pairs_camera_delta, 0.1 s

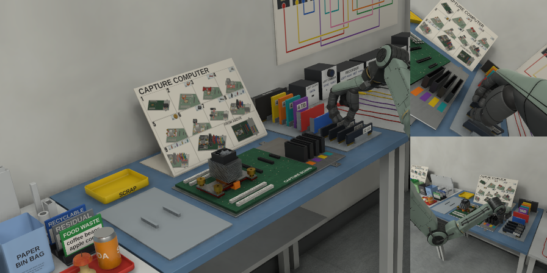R 427 -54 1663, 0 88 48, -64 -37 67, 14, tips 20 40 149, 30 73 150, 8 72 149, -13 48 80. Base. Camera 1493, -11 -93 -36

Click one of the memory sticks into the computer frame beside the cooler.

position x=+41 y=-7 z=+22 rotation rx=+0.8 ry=-0.3 rz=+0.6 grip=+1 thumb thumb_x=+0 thumb_y=+0 thumb_z=+0 index index_x=+0 index_y=+0 index_z=+0 middle middle_x=+0 middle_y=+1 middle_z=+0 ring ring_x=+0 ring_y=-1 ring_z=+0 | base forward=+0 left=+0 turn_left=+0.0
